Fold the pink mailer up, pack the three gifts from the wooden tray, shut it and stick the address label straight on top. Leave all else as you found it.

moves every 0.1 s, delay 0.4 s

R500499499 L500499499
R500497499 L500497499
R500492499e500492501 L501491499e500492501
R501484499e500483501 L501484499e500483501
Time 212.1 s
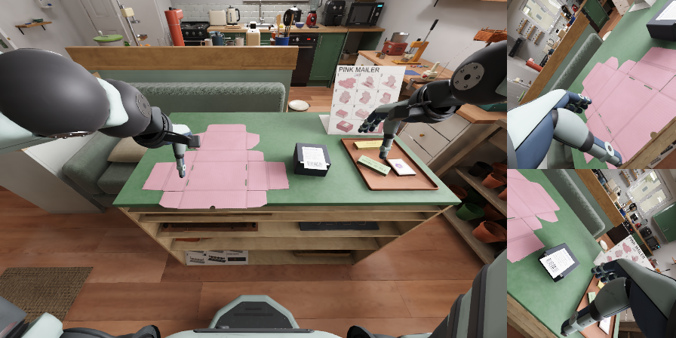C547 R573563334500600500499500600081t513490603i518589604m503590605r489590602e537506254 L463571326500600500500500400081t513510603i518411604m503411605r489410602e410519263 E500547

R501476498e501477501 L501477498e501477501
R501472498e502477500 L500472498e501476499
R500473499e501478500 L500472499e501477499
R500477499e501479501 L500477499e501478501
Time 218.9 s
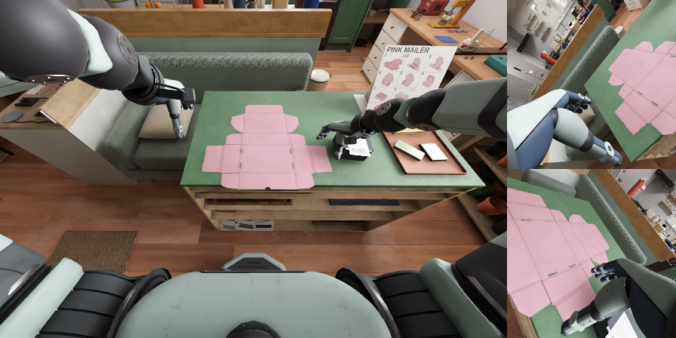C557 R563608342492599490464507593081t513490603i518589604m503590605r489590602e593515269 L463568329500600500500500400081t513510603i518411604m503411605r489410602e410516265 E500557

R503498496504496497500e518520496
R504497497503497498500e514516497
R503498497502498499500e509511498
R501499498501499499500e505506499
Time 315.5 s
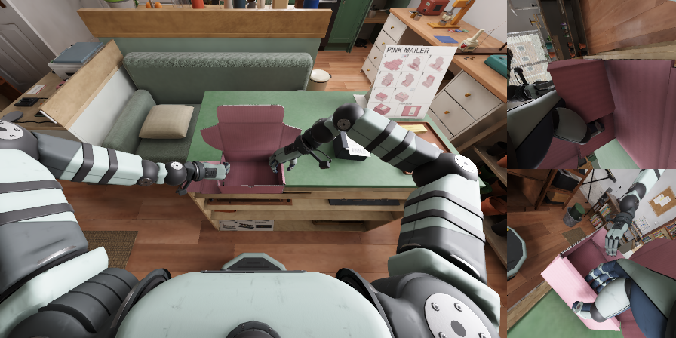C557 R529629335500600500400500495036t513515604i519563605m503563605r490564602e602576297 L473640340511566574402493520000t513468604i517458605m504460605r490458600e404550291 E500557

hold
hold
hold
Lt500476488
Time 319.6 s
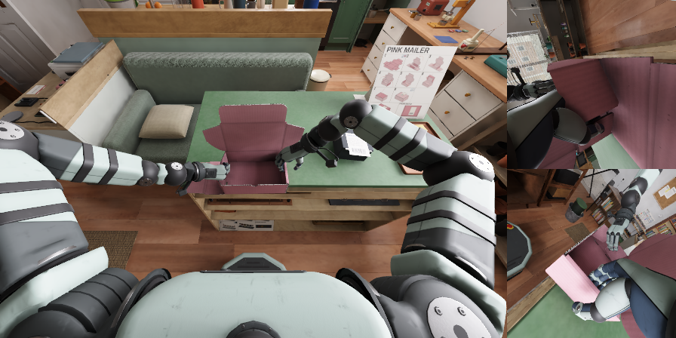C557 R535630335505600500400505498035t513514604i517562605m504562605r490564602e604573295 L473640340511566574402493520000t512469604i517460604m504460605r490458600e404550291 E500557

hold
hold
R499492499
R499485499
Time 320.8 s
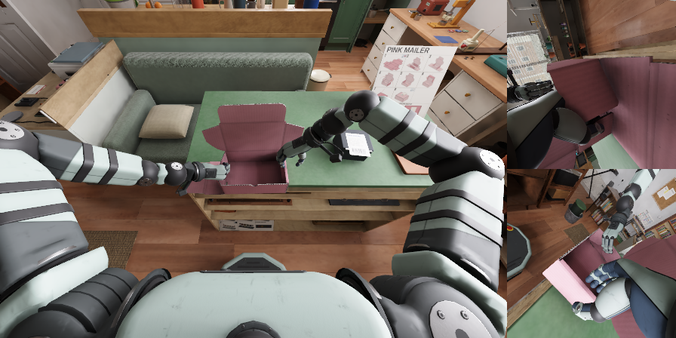C557 R536623335505600500400505498037t513514604i518564605m504564605r490564602e605569295 L473640340511566574402493521000t512469604i517459603m504460605r490458600e404550291 E500557

R501499499 Lt503475488i499513493m501511493
R503498499
R503498499
Lt503474488i499511494
R501502499
R501504499
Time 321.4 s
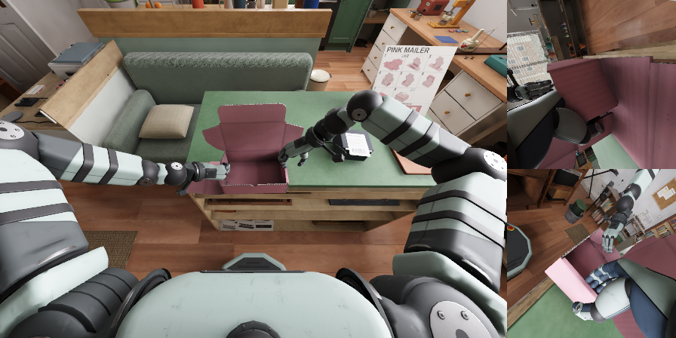C557 R537623335505600500400505498037t513514604i518564605m504564605r490564602e605569294 L473640340511566574402493521000t512469604i517459603m504460604r490458600e404550291 E500557

R501506499 Lt503475488i500515492
R501506499 Li500516491
R501506499
R500506499 Li499513494
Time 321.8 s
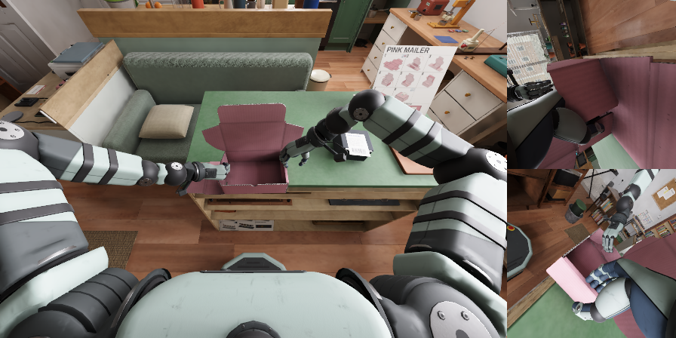C557 R538623335505600500400505498037t513514604i518564605m504564605r490564602e606569294 L473640340511566574402493521000t512469604i516459604m503459604r490458600e404550291 E500557

Li499510495
hold
Ri500502500 L499502500i499513493
Li501517490
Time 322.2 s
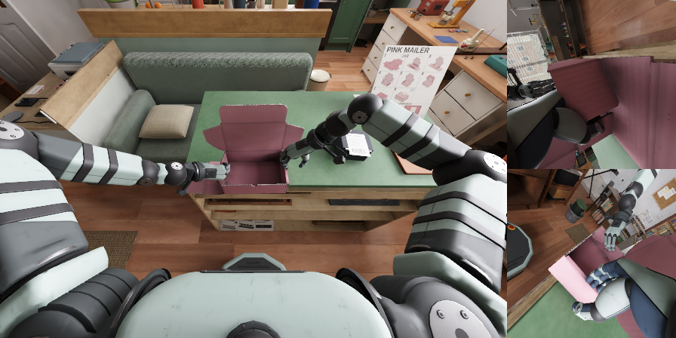C557 R539626335505600500400505498037t513514604i518563605m504564605r490564602e606570294 L473640340511566574402493520000t512469604i518460603m503460604r490458600e404550291 E500557

Ri500503500
R499499499 Li499513493
R498498499 Lt503474488i499511495m501511494
R497498499
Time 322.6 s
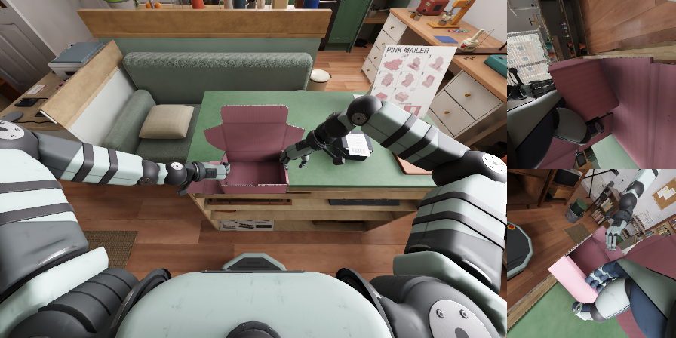C557 R539626336505600500400505498036t513514604i517562605m504564605r490564602e606571294 L473640340510566574402493520000t512469604i515459604m503459604r490458600e404550292 E500557

R496499500i501503501
R497501500 Li500515492m501512493
Ri500501501 Li500516491m501513492
R500502499i500498499
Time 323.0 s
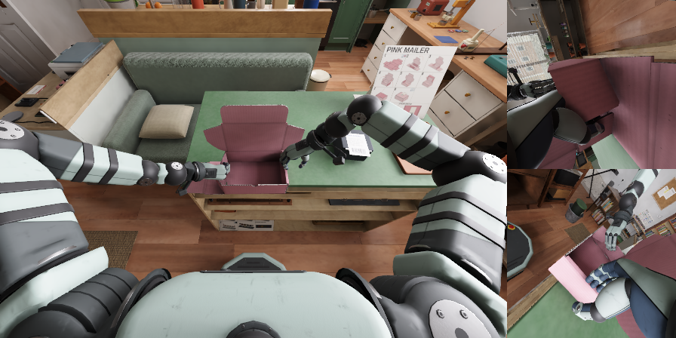C557 R539626335505600500400505498037t513514604i517563605m504564605r490564602e606570294 L473640340510566574402493520000t512469604i518459604m503459604r490458600e404550292 E500557

Li499513493m501511494
Lt504474487i499510494m501510494
Ri500499500
Li499510495m501512493
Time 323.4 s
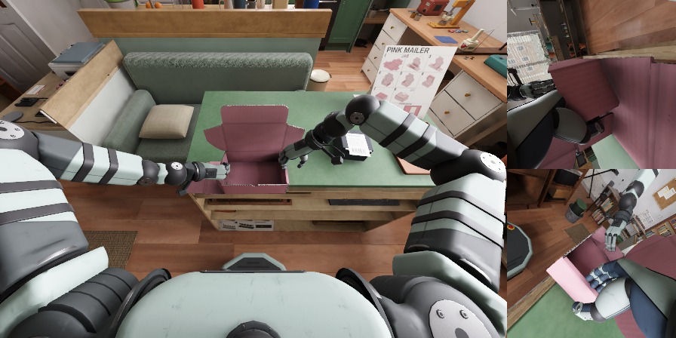C557 R538626336505600500400505498038t513514604i518566606m504563605r490564602e606570294 L473640340511566574402493520000t512469604i517459604m503459605r490458600e404550292 E500557

R501501499m499502501 Li499513493m501513492
R501500499 Lt503475488i500515492
R502500499 Li501517491m501511493
R502500499 Li499512494m502510494
hold
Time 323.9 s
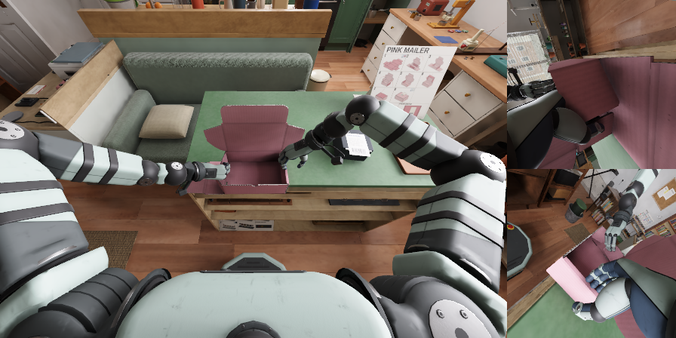C557 R538626336505600500400505498036t513514604i518564605m504563605r490564602e606571294 L473640341511566574402493520000t512469604i516459604m504459605r490458600e404550292 E500557

Ri499499500
R501502500i499498500 Lt504474488i498510495m502509495
R501504500
R500506499 Li498508496
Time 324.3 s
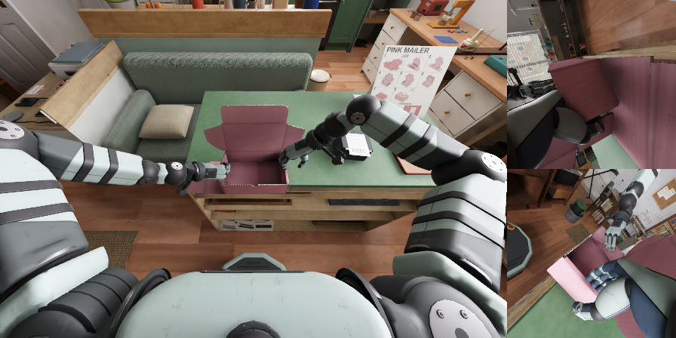C557 R538626336505600500400505498038t513514604i518565605m503564605r490564602e606570294 L473640340511566574402493521000t512469604i518460604m503459604r490458600e404550292 E500557

R501507499i500497500m500500501 Lt504473487i496502499
R501509499
R502511499 Li497508496m502511494
R502513499 Lt504476488i498513493m502512493
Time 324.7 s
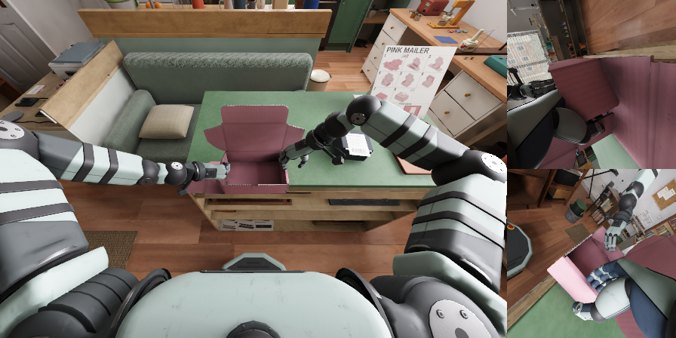C557 R538626336504600500400504498037t513514604i517565605m503564605r490564602e606570294 L473640341510566574402493520000t513470604i522460604m503460604r490458600e404550292 E500557

R503514499m500503502e498509502 Li498514493
Rm500504502
Ri500501501 Li499514492r501502500
Rm500505503 Li498512494
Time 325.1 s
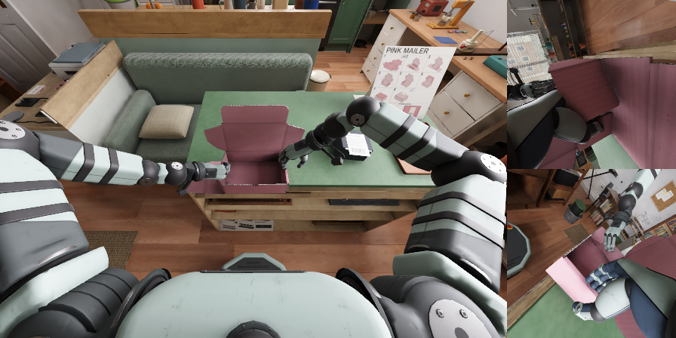C557 R538627336503600501400503498035t513514604i517563605m503562604r490564602e606571295 L473640341511566574402493520000t512468604i518457605m502458605r489457600e404550292 E500557

Rm500506503
Li498510495
Ri500502500m500506503 Li496506497
Rm500507503
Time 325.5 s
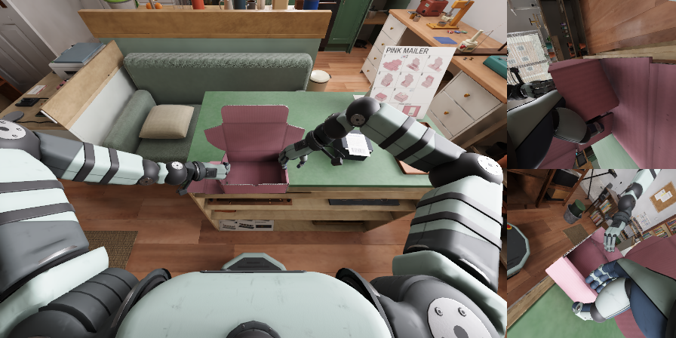C557 R538627337502600501400502498035t513514604i518562605m503562604r490564602e606572295 L473640341511566574402493520000t512469604i518459604m503459605r490457601e404550293 E500557

Li497508496
Ri500502501m500507504 Lt505475488i498512494r500502499
R502507499t500497501i500506501m500511504r500503500 Lt503484494i499508496m501507496r500501499
R501493498499501497500t500494500i500510500m500516503r500507500 Lt500497499i498501499m500501499r500501500
R492484498499503498500t500491501i500515500m499521502r500510500 Lt499500500i498499500m500499500r500499500
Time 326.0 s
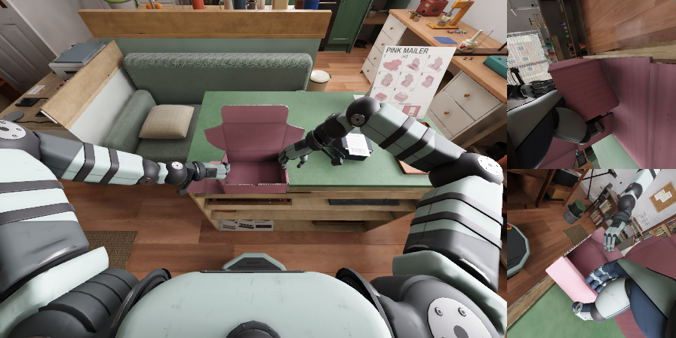C557 R538627337502600501400502498036t513514604i518563605m504562604r490564602e606572295 L473640341511566574402493520000t512469604i518458604m503459605r490458601e404550293 E500557

R473485497500508500500t500489500m499519499r500511500 Lt500500499i500498500
R457495495500512501500t500488500i500509500m500507498r500512500 Lt500500499m500499500r500498500
R451504494500514502500t500488500i500508500m500503499r500512500e481511515 Li500498500m500498500r500498500
R457513495500512502500t500488499i500508499m500503499r500510500 L500495500t500503500i500495500m500495500r500495500e498500498
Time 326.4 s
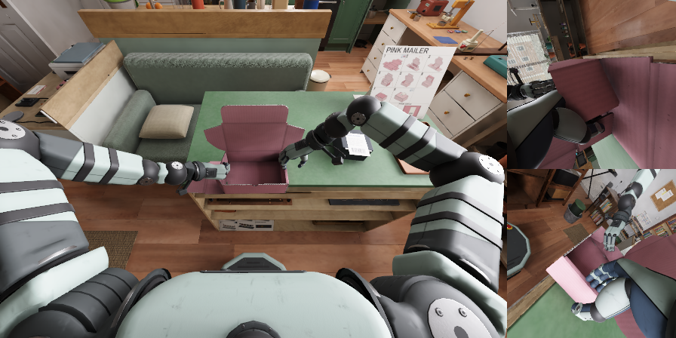C557 R538626336504600501400504499044t513512605i518568606m504568607r490567602e606571294 L473640341511566574402493521000t512470604i518459604m502459604r490458600e404550292 E500557

R471525496501508502500t500491498i500507498m500505499r500509500 L500481500t501508500i500491501m500488500r500495500
R484535497501504501500 L500470499500498499500t501511501i500488501m501488500r500489501
R494538498i500503499m500503500 L500468498497493497500t501512500i500486501m501488500r500487502
R499536499 L499475497494487495500t500511501i500487501m501487501r499484501
